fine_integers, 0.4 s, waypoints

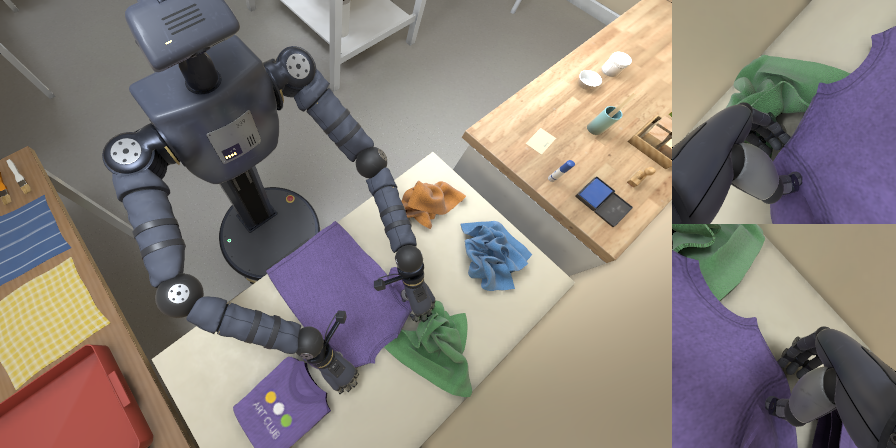R 727 -127 823, 1 0 -100, 99 17 1, 38, tips 15 20 125, 21 73 126, 4 72 125, -12 73 122, -28 74 109. L 727 143 822, 0 0 -100, -99 17 0, 38, tips 15 -20 124, 21 -73 125, 4 -73 125, -13 -72 122, -27 -74 109. Base. Camera 684 -140 1839, -29 26 -92, 63 78 2
72729,-12699,82328,20222,23974,42,3776,1515,1999,12469,2080,7318,12558,382,7232,12534,-1242,7253,12166,-2789,7432,10914,72695,14280,82210,20182,-24021,-6,3770,1510,-2039,12409,2103,-7325,12518,392,-7293,12534,-1252,-7191,12167,-2719,-7430,10935,0,0,0

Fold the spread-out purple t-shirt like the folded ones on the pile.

73132,-12774,83209,20219,23978,46,3592,1536,2095,12461,2080,7318,12542,385,7272,12533,-1259,7304,12213,-2783,7467,10910,73114,14362,83088,20178,-24022,-4,3584,1505,-2084,12432,2114,-7257,12534,378,-7262,12472,-1249,-7271,12173,-2708,-7468,10933,-1,0,0
